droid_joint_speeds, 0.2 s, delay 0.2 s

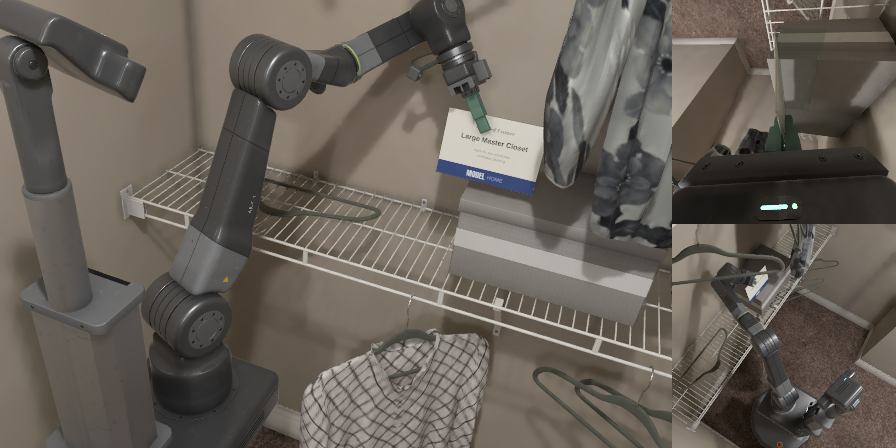R joints 22 32 47 -37 96 60, 504 -377 1349, -19 -57 -80, 98 -2 -22, 2. Torso joints 504. Camera -620 -529 1813, 79 30 -54, 39 -92 6

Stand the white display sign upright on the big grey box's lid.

[0.32, 0.40, -0.65, 0.04, 0.02, -0.40, 0.97, 0.000]
